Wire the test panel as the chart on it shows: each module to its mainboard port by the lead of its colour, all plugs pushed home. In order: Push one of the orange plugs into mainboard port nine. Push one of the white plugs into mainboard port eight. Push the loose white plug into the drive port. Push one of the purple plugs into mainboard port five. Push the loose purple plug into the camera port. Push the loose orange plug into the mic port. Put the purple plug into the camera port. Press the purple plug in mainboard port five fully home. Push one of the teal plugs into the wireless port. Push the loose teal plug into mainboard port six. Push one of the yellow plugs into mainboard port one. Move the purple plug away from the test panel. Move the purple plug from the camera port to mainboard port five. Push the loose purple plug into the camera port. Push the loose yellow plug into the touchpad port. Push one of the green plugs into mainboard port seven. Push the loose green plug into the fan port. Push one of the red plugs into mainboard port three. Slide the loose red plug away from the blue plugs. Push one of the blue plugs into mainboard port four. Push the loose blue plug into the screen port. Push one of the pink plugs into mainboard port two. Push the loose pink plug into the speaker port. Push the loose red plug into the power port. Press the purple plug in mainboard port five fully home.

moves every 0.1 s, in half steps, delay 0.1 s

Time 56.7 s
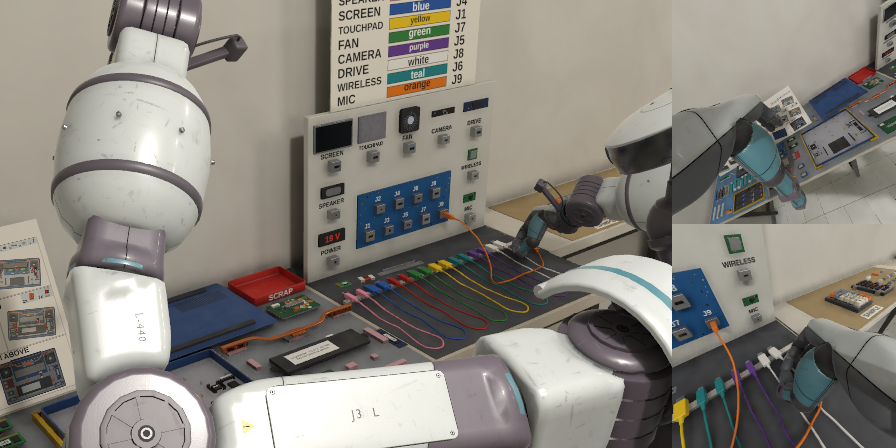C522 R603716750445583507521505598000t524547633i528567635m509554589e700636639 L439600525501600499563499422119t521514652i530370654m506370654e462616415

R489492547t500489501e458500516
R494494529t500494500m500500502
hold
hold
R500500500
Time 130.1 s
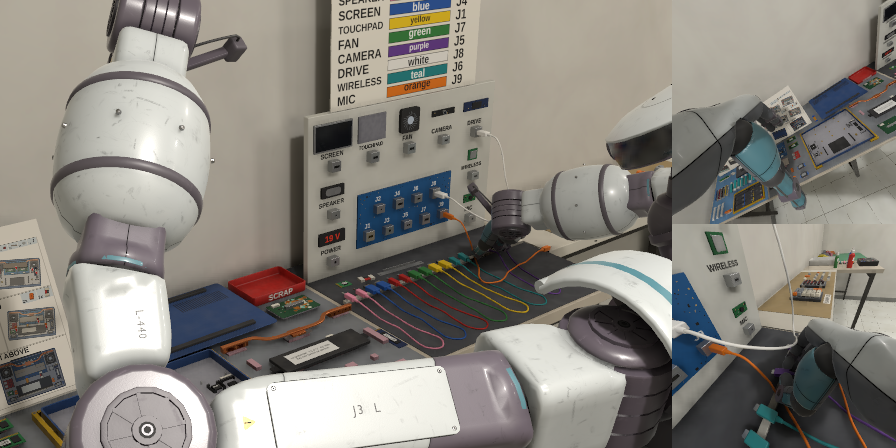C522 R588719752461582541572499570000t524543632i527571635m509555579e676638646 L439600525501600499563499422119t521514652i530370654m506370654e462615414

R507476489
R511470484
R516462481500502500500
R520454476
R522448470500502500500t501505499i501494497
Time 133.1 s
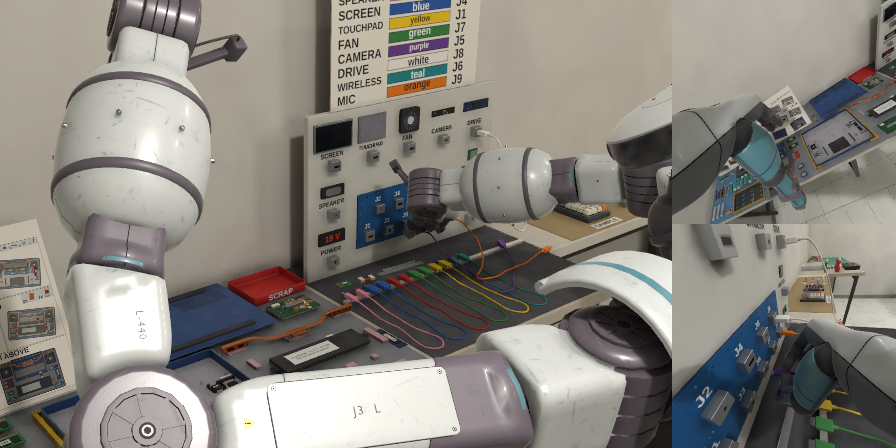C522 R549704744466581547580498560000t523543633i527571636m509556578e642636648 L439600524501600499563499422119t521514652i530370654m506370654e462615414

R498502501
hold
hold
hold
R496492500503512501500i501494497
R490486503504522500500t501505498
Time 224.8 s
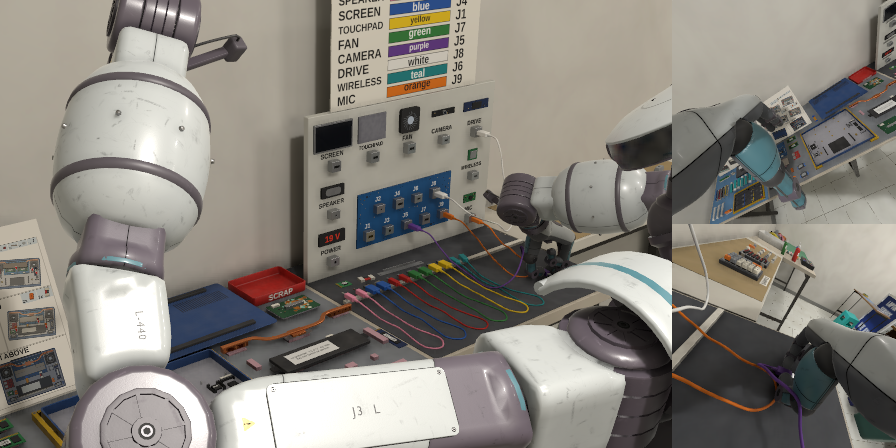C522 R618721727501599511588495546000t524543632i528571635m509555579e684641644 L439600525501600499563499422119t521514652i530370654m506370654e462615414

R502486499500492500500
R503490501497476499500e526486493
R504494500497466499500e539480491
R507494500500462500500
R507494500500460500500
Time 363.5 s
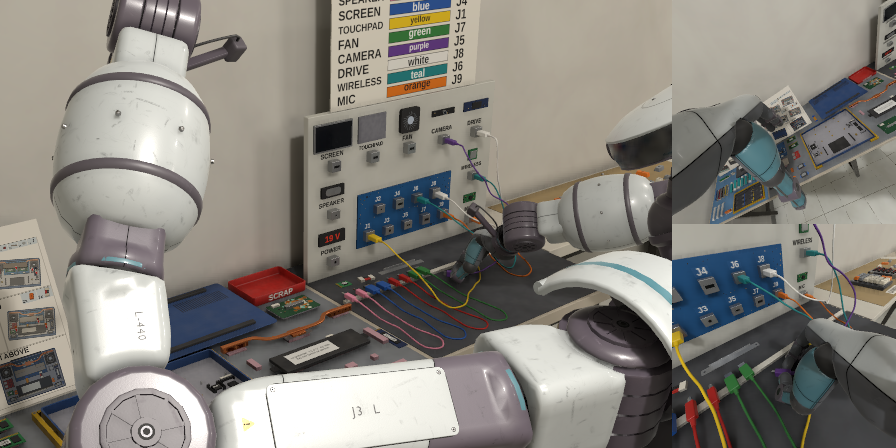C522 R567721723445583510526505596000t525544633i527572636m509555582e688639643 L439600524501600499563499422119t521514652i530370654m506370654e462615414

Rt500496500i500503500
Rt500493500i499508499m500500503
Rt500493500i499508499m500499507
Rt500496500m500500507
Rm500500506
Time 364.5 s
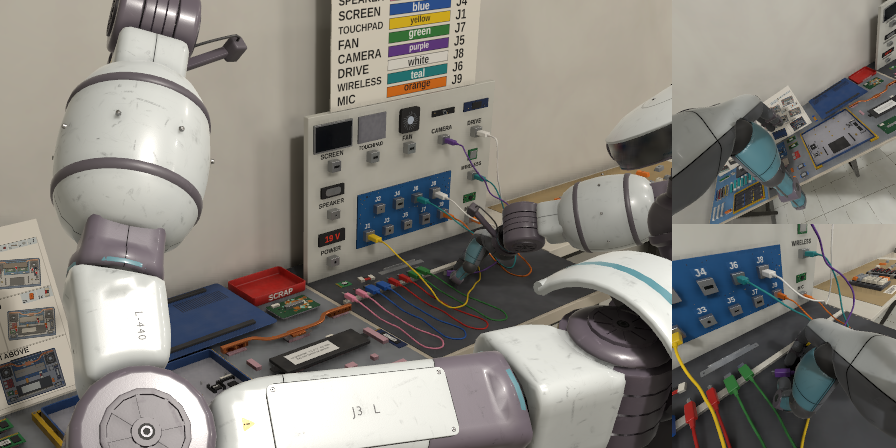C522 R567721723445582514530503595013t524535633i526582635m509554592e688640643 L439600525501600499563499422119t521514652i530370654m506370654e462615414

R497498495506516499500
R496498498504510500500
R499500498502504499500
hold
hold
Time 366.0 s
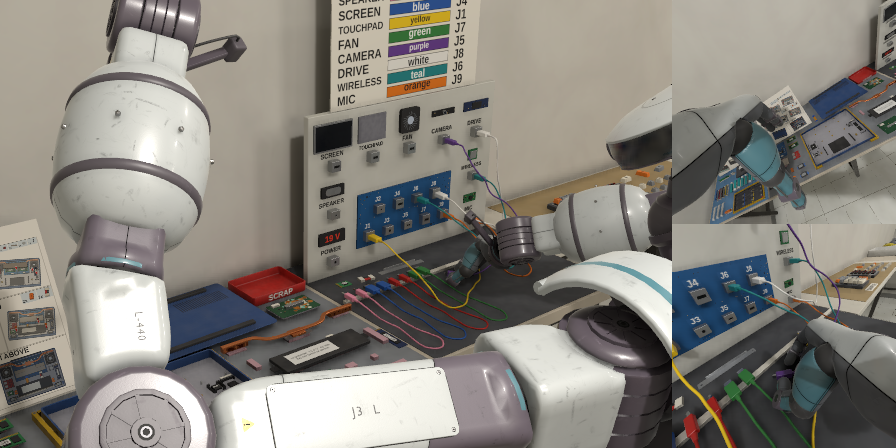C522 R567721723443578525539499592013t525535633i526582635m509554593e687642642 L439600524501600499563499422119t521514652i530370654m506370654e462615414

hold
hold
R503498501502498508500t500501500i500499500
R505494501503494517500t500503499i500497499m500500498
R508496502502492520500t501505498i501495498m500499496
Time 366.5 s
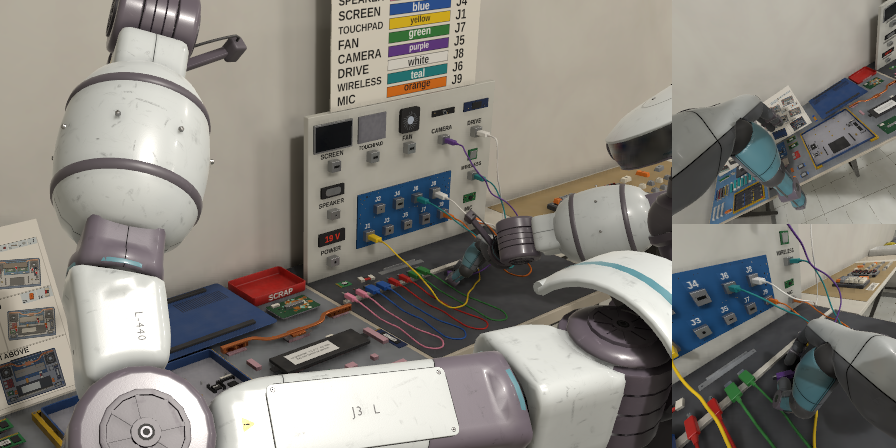C522 R567721723440576525538500593012t524535633i526581635m509554593e690643641 L439600524501600499563499422119t521514652i530370654m506370654e462615414

R507500500503494517500
R504504502502496511500t500498501i500502501m500501502
R500508500500498504500t499497502
R500504500501500502500
R500502500m499500502
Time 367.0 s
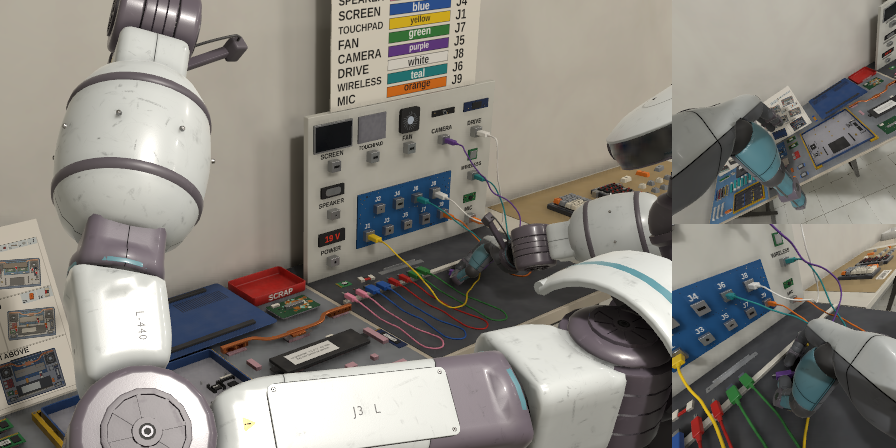C522 R568721724431569523534503594010t525537633i526580635m509554592e693645640 L439600524501600499563499422119t521514652i530370654m506370654e462615414

hold
hold
hold
R499502503m500501501
R500502504
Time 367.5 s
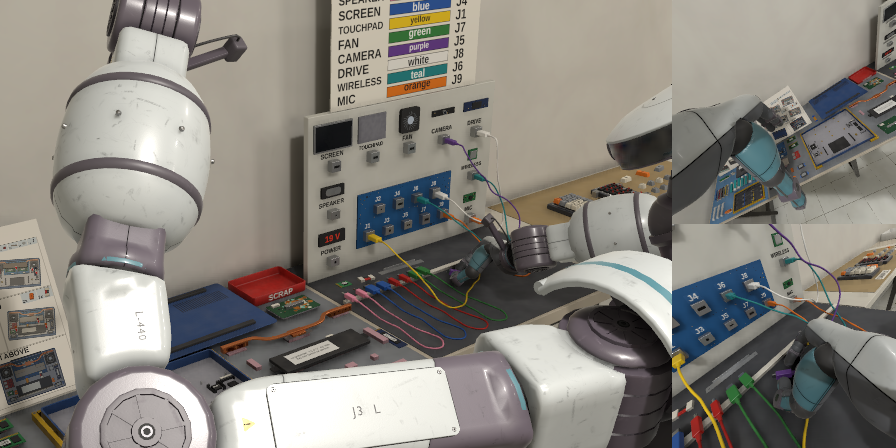C522 R568721724431569523534502594011t524536634i526581635m508554593e693645640 L439600524501600499563499422119t521514652i530370654m506370654e462615414

R500502504
R499502505
R499502505
hold
R499502503m501501501
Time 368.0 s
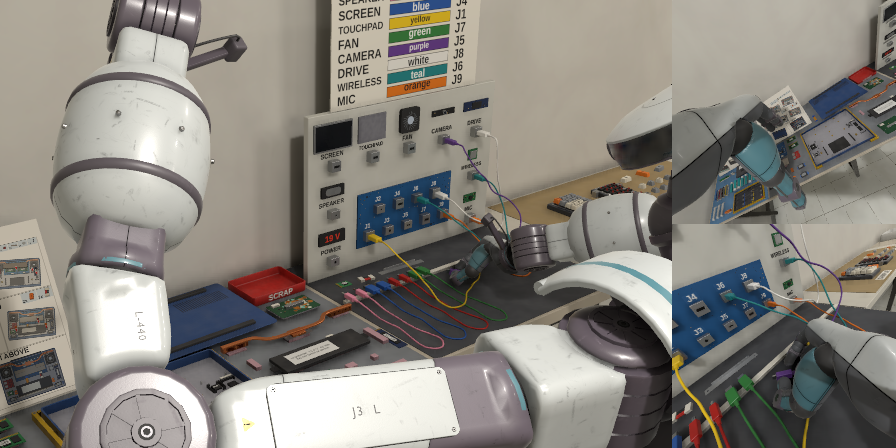C522 R568721725432569524534502594012t524536634i526581635m508554593e693645640 L439600524501600499563499422119t521514652i530370654m506370654e462615414

hold
hold
hold
R500500500497490490500i500499500m499500500
R500496500492480479500t500503499i500497499m499500498
R498496501492474475500t501505498i501495498m500499496e486458511
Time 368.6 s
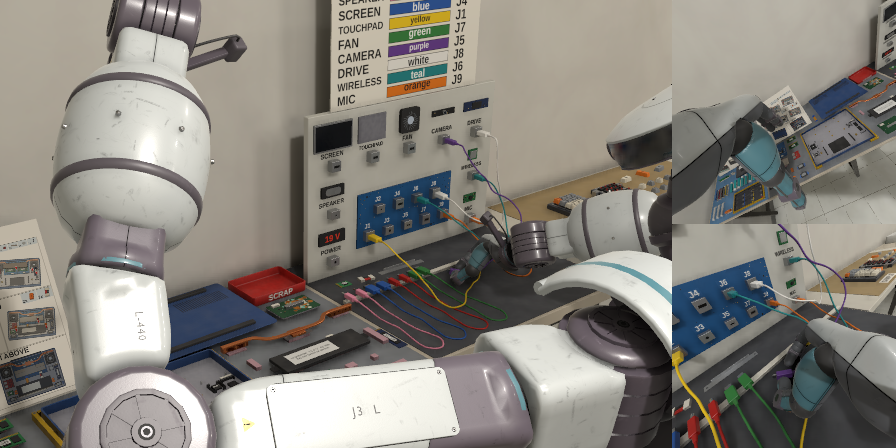C522 R568721725434573519530502595011t524536633i526580635m509555593e692644640 L439600524501600499563499422119t521514652i530370654m506370654e462615414

R497498499494476475500t501505498
R499500498495484484500t500499500i500500501m500500502
Rt500496501
Rt500499501i500499501m500500501
Rt500500501i500500501m500500501
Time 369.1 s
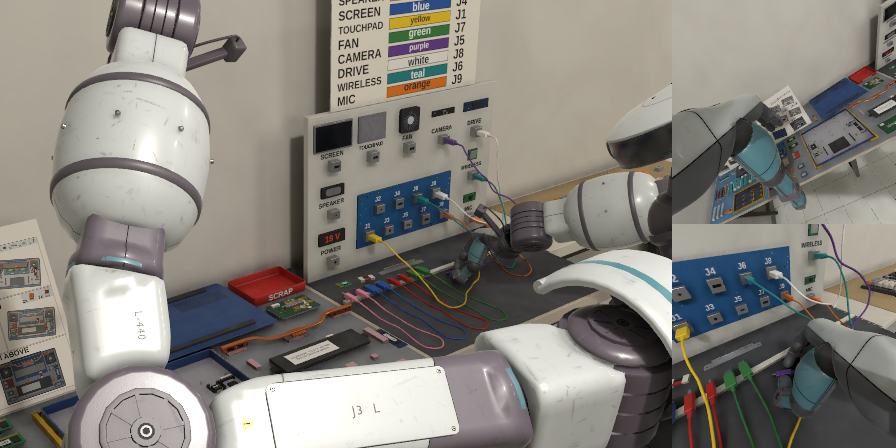C522 R568721724443582507516503599008t524537633i527578635m508554593e690637642 L439600524501600499563499422119t521514652i530370654m506370654e462615414

Rt500504500i500496500
Rt500505500i500496500
Ri500495500
Rt500503500i501495500
Rt500503500i501495500
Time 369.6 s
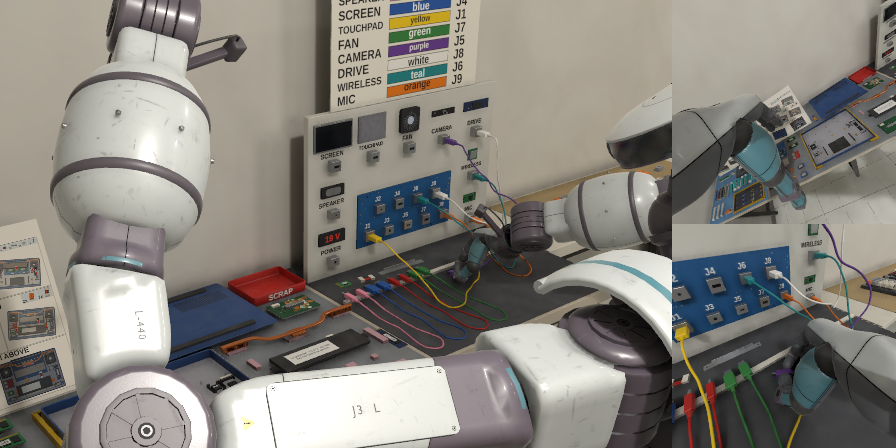C522 R568721724443582507516503599000t524542633i527572636m509554593e690637642 L439600524501600499563499422119t521514652i530370654m506370654e462615414

Rt500499500i500499500
Rt500503498i500497498m500500498
R500500500t501506497i501495497m500499496
Ri501494497
Rm500500496
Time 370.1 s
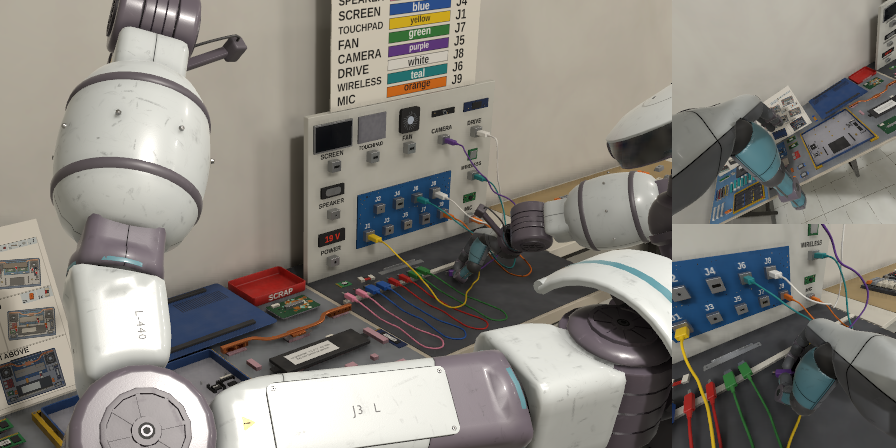C522 R568721724443582507516503599000t525543633i527570635m509554590e690637642 L439600525501600499563499422119t521514652i530370654m506370654e462615414

R501496497t500505498m500500496
R501494495500502500500m500500496
R502494487499514498500m500500496
R503498482497524495500
R500502477497528495500m500500496
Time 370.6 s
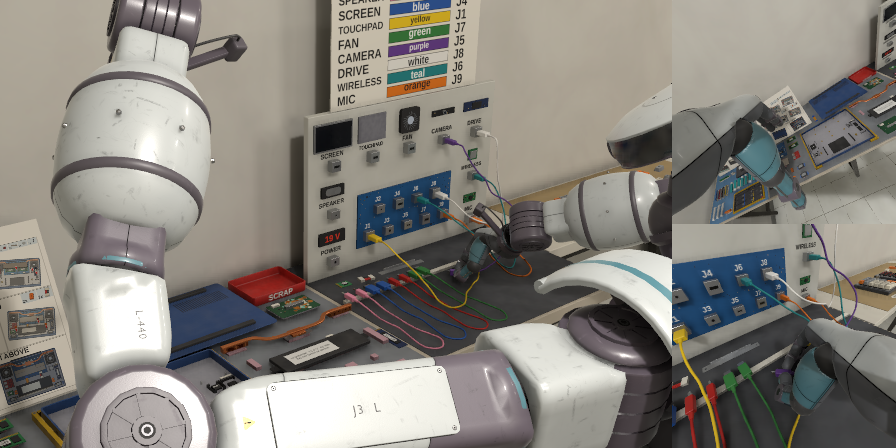C522 R569720722445583510523503597000t525544633i527570635m509554584e690637642 L440600525501600499563499422119t521514652i530370654m506370654e462615414

R500504477498526497500e481502507
R501504486499516498500m500501497e487496506
R500502496t500504499i501496499
R499502498t500501500i500499500m500500501
R500502500499500498500t500499500i500501500
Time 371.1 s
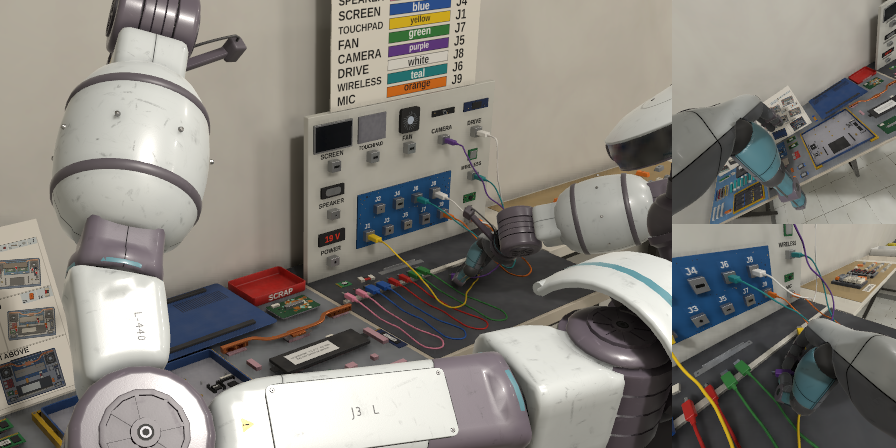C522 R569721719448584517537504593000t525543633i527570635m509554580e688637643 L439600525501600499563499422119t521514652i530370654m506370654e462615414

hold
Rt500499499i500501499
hold
Rt500497500i499503500
Rt500493500i499508500m500500504
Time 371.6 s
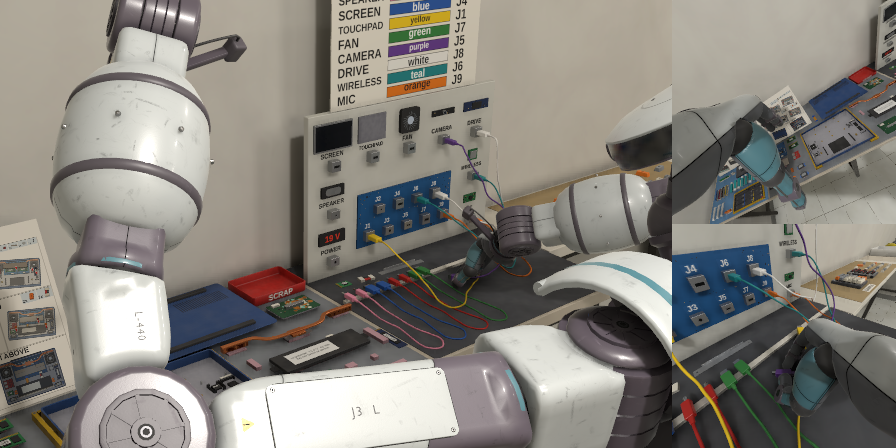C522 R569721719449584517537504593001t525542633i527572635m509554582e687637643 L439600525501600499563499422119t521514652i530370654m506370654e462615414

Rt500494500m500500507
Rt499497500m500500508
Ri500502501m500500506
R502496499503496493500t500499501i500502501m500501504
R505492497504492488500i500502500
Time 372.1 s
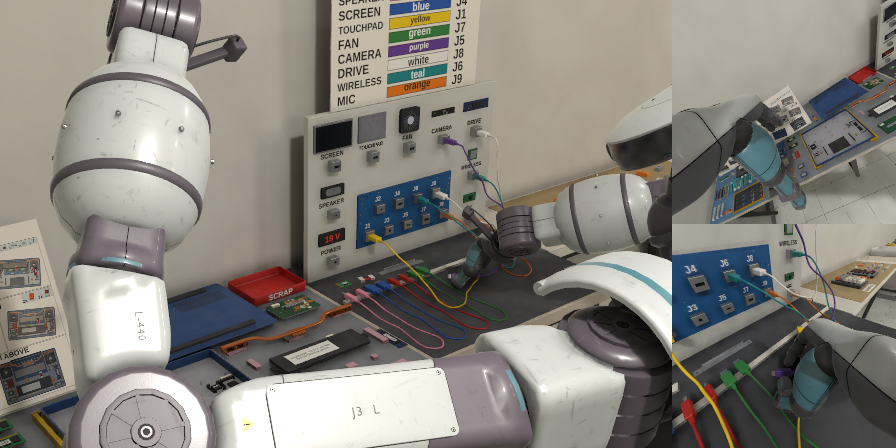C522 R569721719449585517537503593010t524536633i526580635m509554591e687637643 L439600525501600499563499422119t521514652i530370654m506370654e462615414

R503492498
R502498499501498497500m500500501
hold
hold
R497504502499498505500t500502500i500499500
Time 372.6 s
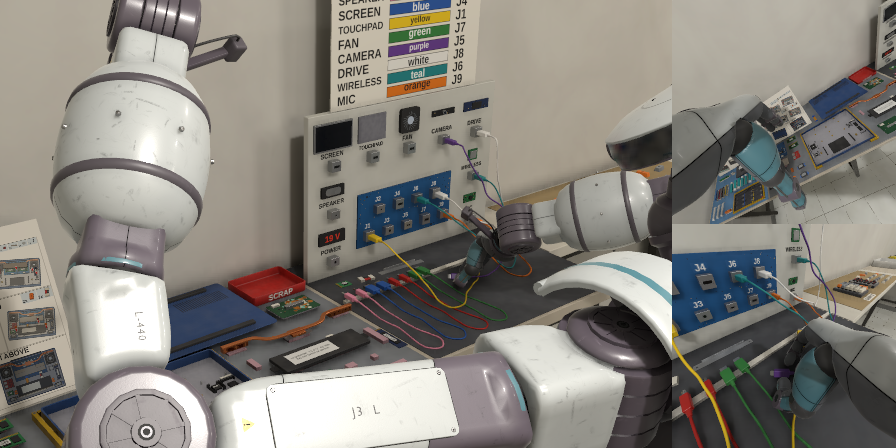C522 R570720718453587517534500594013t524535634i526581635m509554593e688636643 L439600525501600499563499422119t521514652i530370654m506370654e462615414

R495508503499494510500t500502499
Rt500503499i500497499m500500498
R500502500499498503500t500502500i500498500m500500501
R500502500t500499500i500499500m500500501
Rt500501499i500498499m500500499
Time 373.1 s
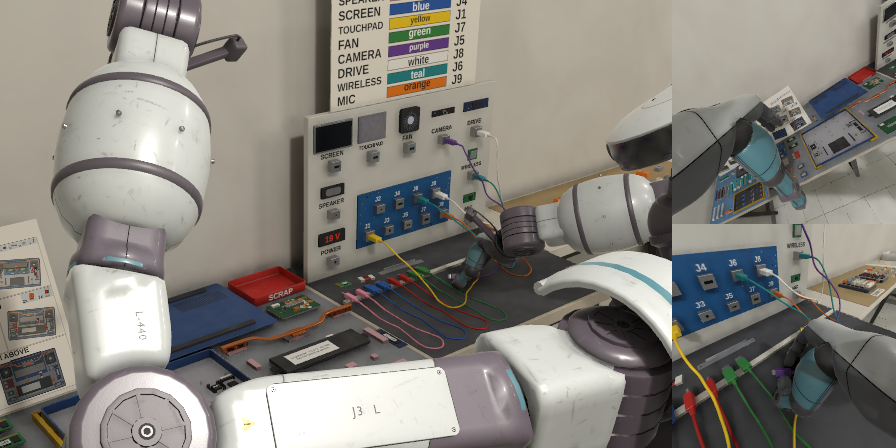C522 R569721719449585515531502595009t525538633i526579635m509554593e689637643 L439600525501600499563499422119t521514652i530370654m506370654e462615414

Rt500501500i500499500m499500500
Rt500501500m499500500
Rt500502500i500497500m500500498
Rt499502501i500498501m501500501
Rt499504501i500496501
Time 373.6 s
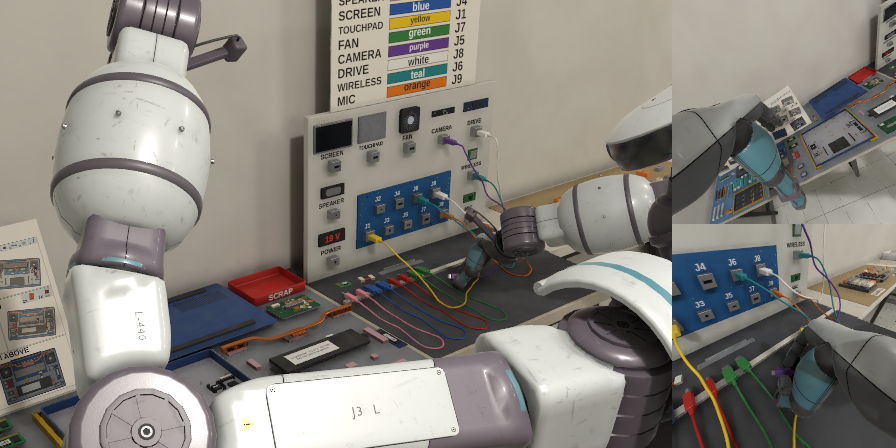C522 R569721719449585515531502595006t524539633i526576635m508554591e689637643 L439600525501600499563499422119t521514652i530370654m506370654e462615414

Rt500504500i501496500m500500502
Rt500504500i501495500
Rt500504500i501495500
Rt500499500i500498500
Rt500501499i500498499m500500499
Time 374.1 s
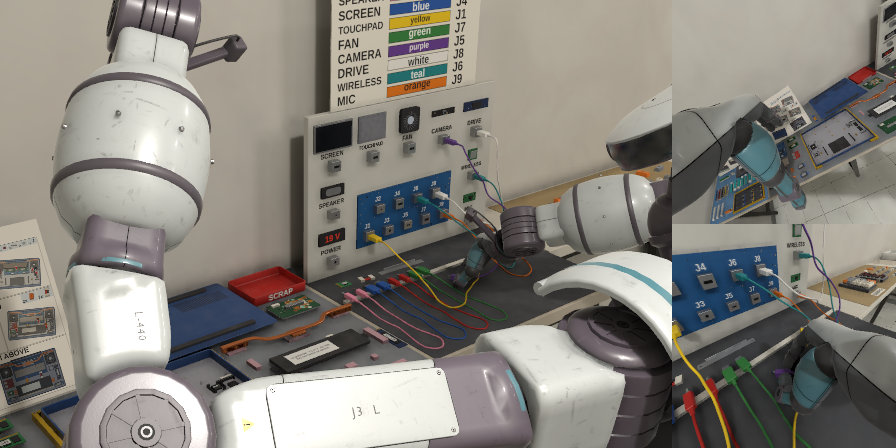C522 R569721719449585515531502595000t524543634i527571636m508554593e689637643 L439600524501600499563499422119t521514652i530370654m506370654e462615414

Rt500504498i500496498m500500497
R500500500m500499496
R500494500t500503499i500498499m500500496
R502488499m500500496
R510486497m500500496
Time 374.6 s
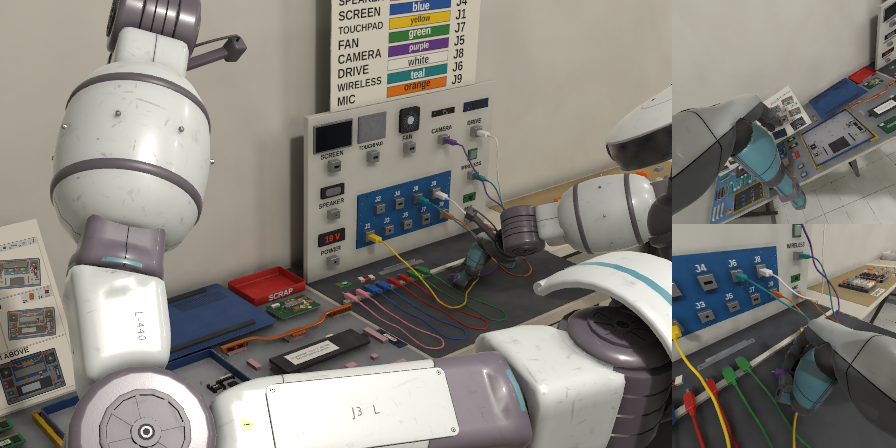C522 R569720719449585515531502595000t524543633i527570635m509554588e689637643 L439600525501600499563499422119t521514652i530370654m506370654e462615414

R519484493m500500496
R530486489498502501500
R536490485
R543494486e538488486
R542498484
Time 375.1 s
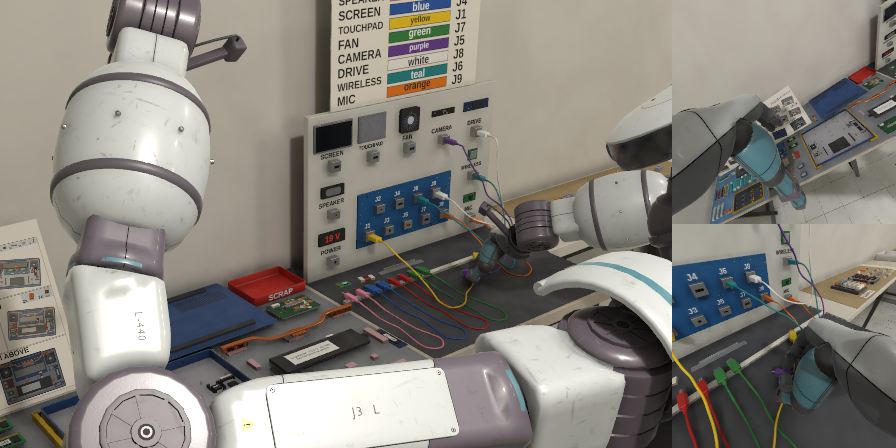C522 R576717716449584515532503595000t524543633i527570635m509554584e696636640 L439600524501600499563499422119t521514652i530370654m506370654e462615414

R542504484498502501500
R539512483
R530514489
R522516494
R510516497
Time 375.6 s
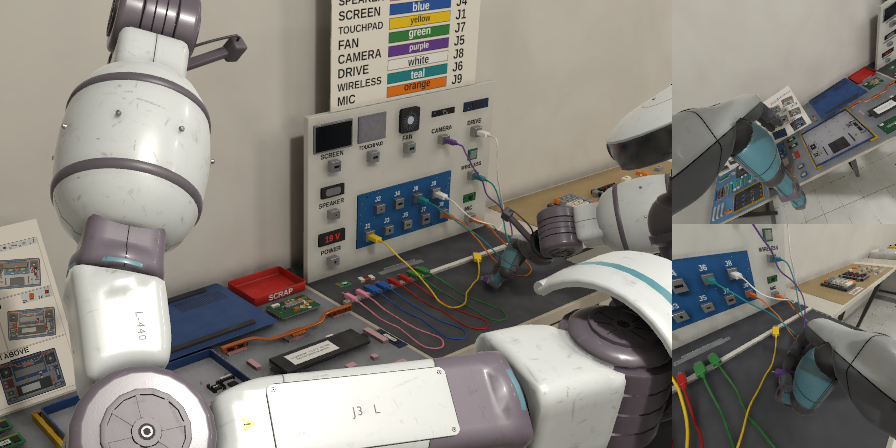C522 R586719712448584515533504594000t524543633i527570635m509554584e705635636 L440600524501600499563499422119t521514652i530370654m506370654e462615414

R502510499t500502499
Rt500501500i500499500
R500500500t500499500i500501500
R500500500
Rt500499500i500501500
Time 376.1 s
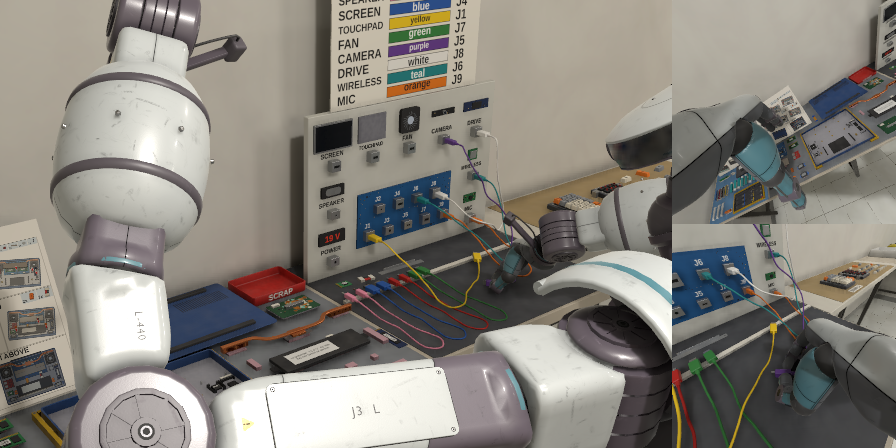C522 R587721712448584515533504594000t524542634i527571635m509554584e706635636 L439600524501600499563499422119t521514652i530370654m506370654e462615414

Rt500499500i500501500
Rt500496500i499503500
Rt500493500i499508500m500500503
Ri499508500m500500506
Rt500497500m500500507
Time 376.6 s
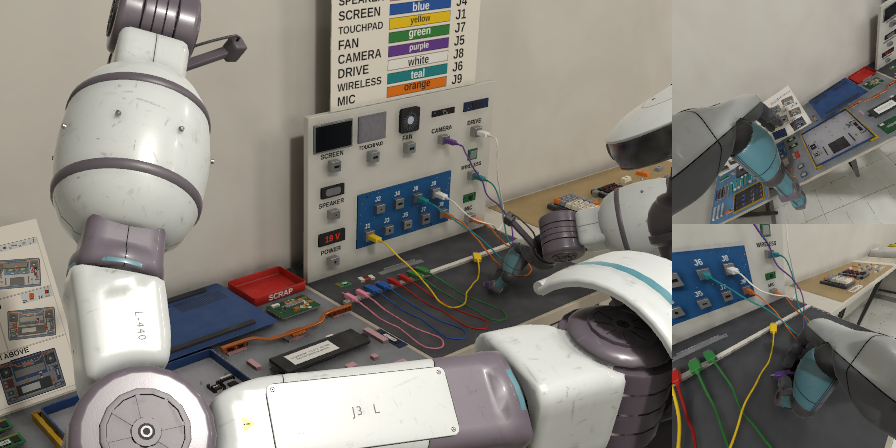C522 R587721712448584515533504594010t524536633i526579635m509554587e706635636 L439600525501600499563499422119t521514652i530370654m506370654e462615414

hold
Rm500500503
Rt501499500i500501500
R504496502502500496500t501498500i500502500
R507492503506500494500t500498500
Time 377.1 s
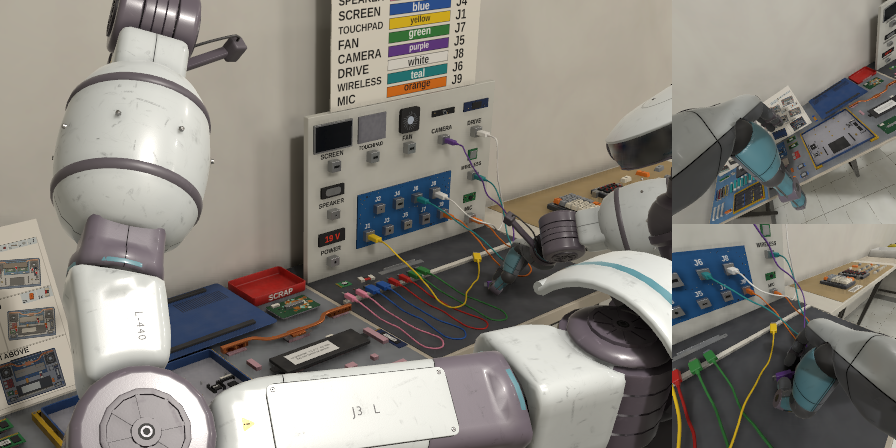C522 R587721712449585515533503594013t524535633i526582635m509554592e706635636 L439600525501600499563499422119t521514652i530370654m506370654e462615414

R505494501
R503498501
hold
hold
hold
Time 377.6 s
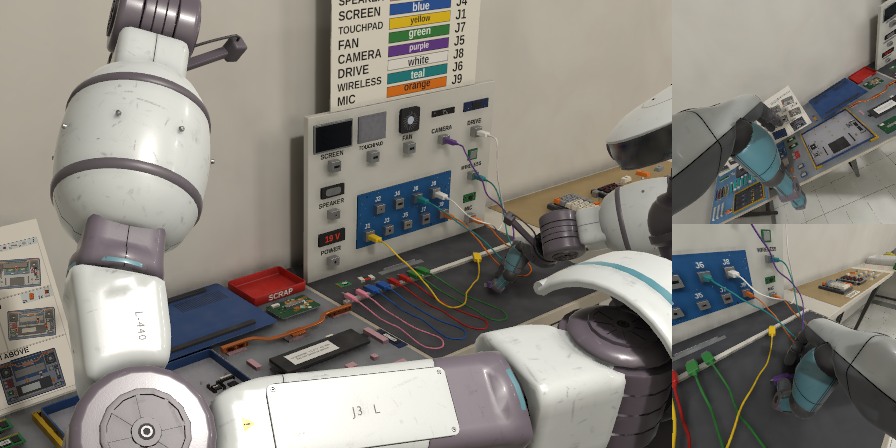C522 R588720712450585517533500595014t524534633i526583636m509554592e706635636 L439600525501600499563499422119t521514652i530370654m506370654e462615414

hold
Ri500499500
R499502498500492500500t500501500
R496506498498484501500t500503499i500497499m500500499
R496506498498484501500t500501500i500498500m500501501
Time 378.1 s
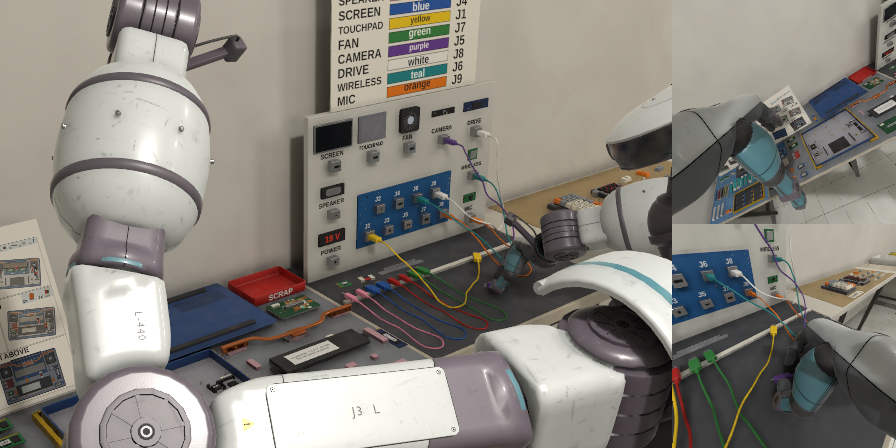C522 R588720712450585515529501596014t524534633i526582635m509554592e707635636 L439600524501600499563499422119t521514652i530370654m506370654e462615414

R498504497498486501500t500504500i500496500
R498502497498492501500
Ri500498500
Rt500500499i500498499m500500499
Rt500498500i500499500m500499500
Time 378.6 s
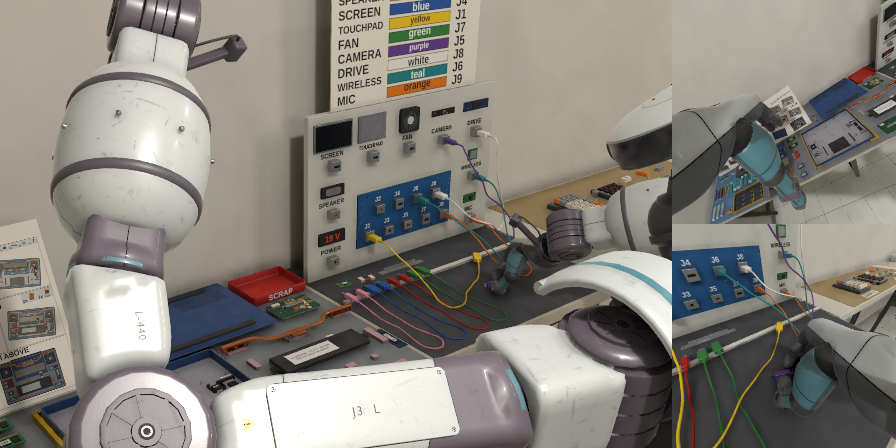C522 R587721711448585509521502598008t524538633i526577635m509555593e708635635 L439600524501600499563499422119t521514652i530370654m506370654e462615414

Rt500501500i501495500
Rt500504500
Rt500505500i500495500
Rt500504500i500495500
Rt500504500i500495500
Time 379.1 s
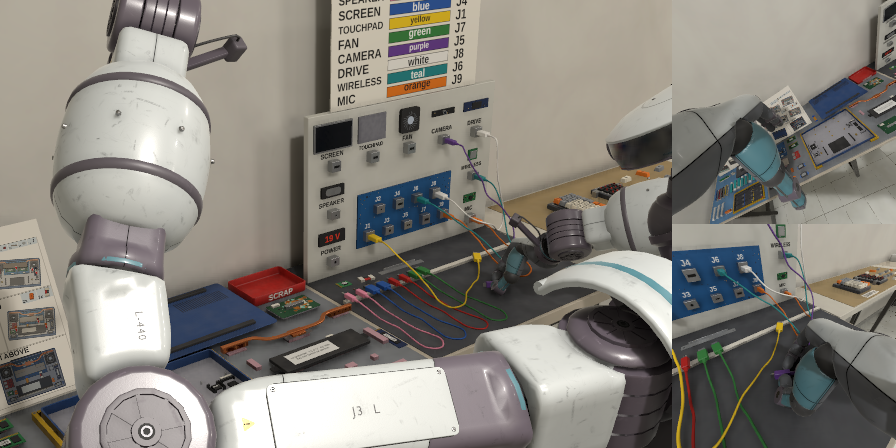C522 R587721711448585509521502598001t524541633i527571636m509554593e708635635 L439600524501600499563499422119t521514652i530370654m506370654e462615414

Rt500499500i500498500
Rt500501499i500499499m500501499
Rt501503498i501497498m500500497
Rt501505497i501496497m500499496
Rm500500496
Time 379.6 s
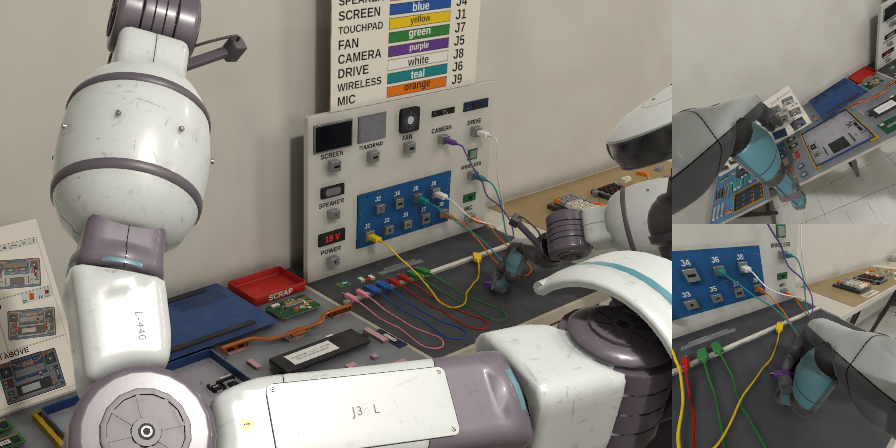C522 R587721711448585509521502598000t524542633i527569635m509554591e708635635 L439600525501600499563499422119t521514652i530370654m506370654e462615414

R500496500t500506498i500495498m500500496
R498490501m500500496e497492502
R489484505499498498500m500500496e490490506
R476482507i501495498m500500496e485488509
R464486510499496498500m500500496
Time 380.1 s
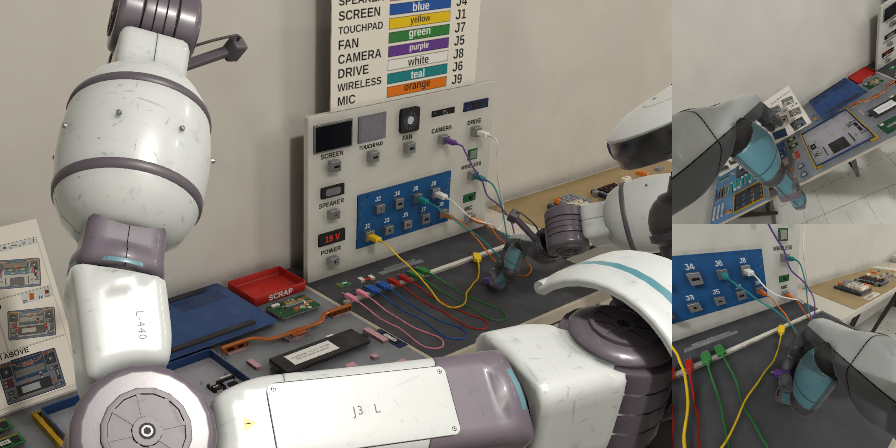C522 R586719712449585508520502598000t524543633i527569635m509554584e707634635 L440600524501600499563499422119t521514652i530370654m506370654e462615414

R454490514498496497500
R450500514498496497500m500501497
R452508513499496498500
R461516512499496498500
R472518508m500501499
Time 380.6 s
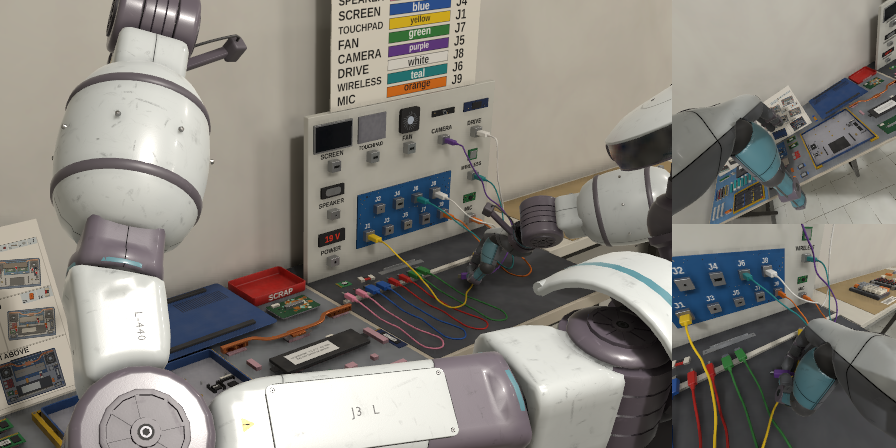C522 R572719715450587505516504599000t524543633i528569635m509555580e695634641 L439600525501600499563499422119t521514652i530370654m506370654e462615414

R486514504
R497508502t500504499i500497499
Rt500501500i500499500
Rt500499500i500501500m500499501
hold
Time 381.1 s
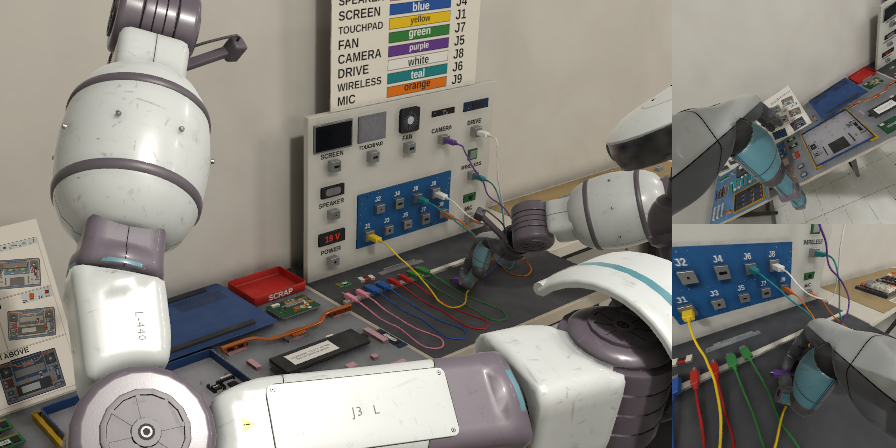C522 R571721716450587505516504599000t524542633i527569635m509556579e692635642 L439600524501600499563499422119t521514652i530370654m506370654e462615414

Rt500499499
Ri500501500
Rt500497500i500503500
Rt500493500i499510499m500500504
Rm500500507
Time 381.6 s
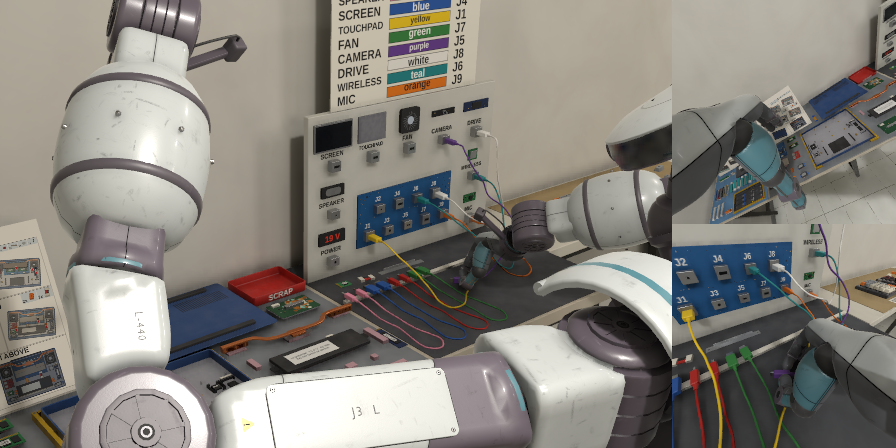C522 R571721716450587505516504599004t524540633i527572635m509555580e692635642 L439600525501600499563499422119t521514652i530370654m506370654e462615414

Rt500496500i499507500m500500507
Rm500500507
R502496499503500498500i499503501m500500506
R506490499506500499500
hold
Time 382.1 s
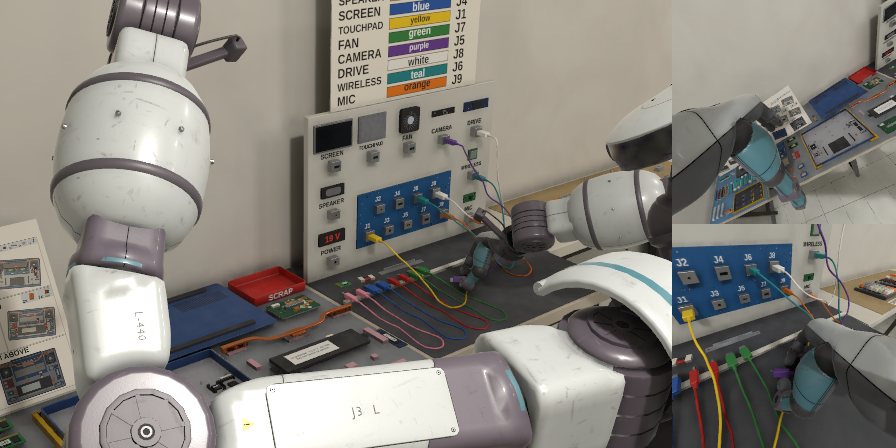C522 R571720716451587506516502599014t524534633i526582635m509554591e693635642 L439600525501600499563499422119t521514652i530370654m506370654e462615414

R503498501503500501500m500500501
hold
hold
R500492500492494495500e495482503
R498484501483490492500t500501501i500498500e491470505
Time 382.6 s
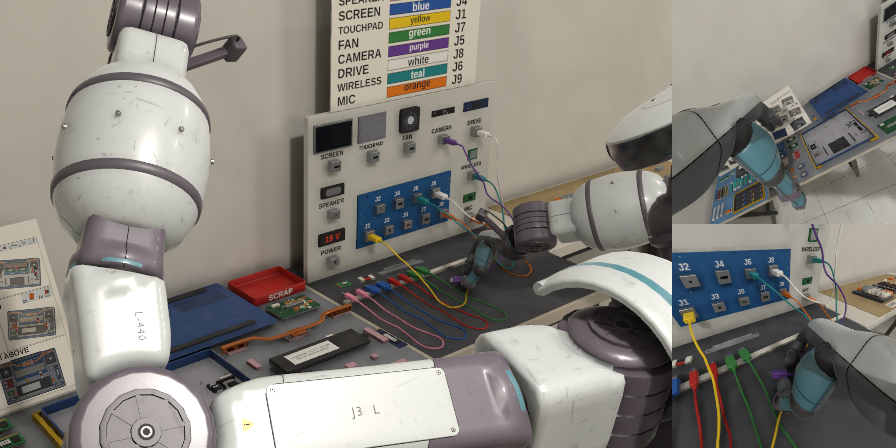C522 R572720716452588505514502599014t524534633i526583635m509554593e693634641 L439600525501600499563499422119t521514652i530370654m506370654e462615414

R492480498478486490500t500505500i500495500e482470509
R487488494474482488500e470474511
R490492499474488492500i501495500
R496500500476496496500i500495500
Ri501495500
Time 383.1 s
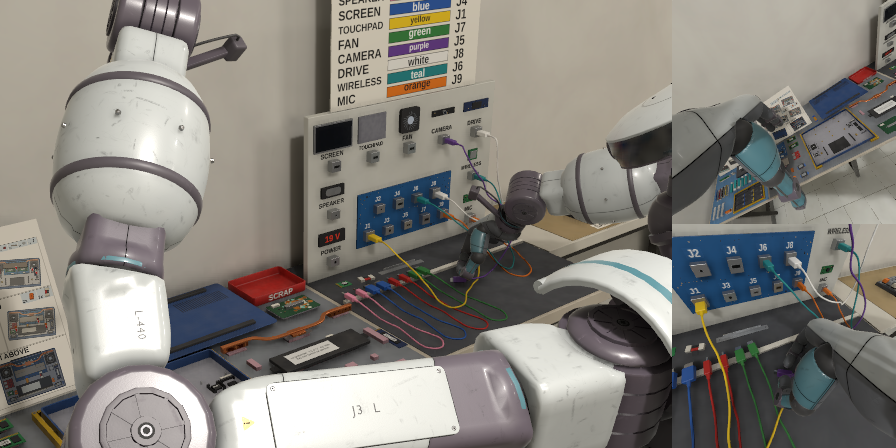C522 R570717714459589481505523597006t524539633i526576636m509554593e687629644 L439600524501600499563499423119t521514652i530370654m506370654e462615414

Rt500501500i501495500
R500502500498500501500t500503500i501495500
R500506500t500504500i500495500
R500510500t500504500i500495500
R501510502499500498500t500504500i500495500
